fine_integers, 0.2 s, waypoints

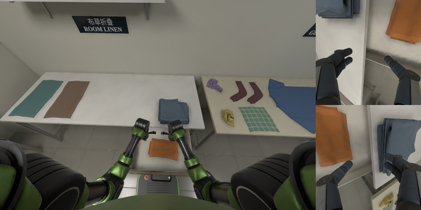R 442 -110 931, 50 -2 -87, 86 -4 50, 75, tips 0 -47 146, 12 45 146, -12 45 147. L 452 95 932, 50 -2 -87, -87 4 -50, 75, tips 0 47 146, 12 -45 147, -12 -45 147. Base. Head 0 55. Camera 104 -2 1802, 57 0 -82, 0 -100 0
44188,-10956,93132,19693,18792,5102,7450,0,-4653,14569,1151,4477,14638,-1151,4538,14661,45169,9465,93160,-18868,19753,-5212,7451,0,4662,14580,1151,-4482,14671,-1151,-4516,14659,0,0,0,4,9585

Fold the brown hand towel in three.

44171,-10924,93131,19687,18792,5083,7526,0,-4702,14568,1151,4453,14638,-1151,4577,14661,45156,9499,93154,-18877,19760,-5223,7498,0,4641,14579,1151,-4475,14671,-1152,-4474,14657,1022,2898,-5,-22,9582
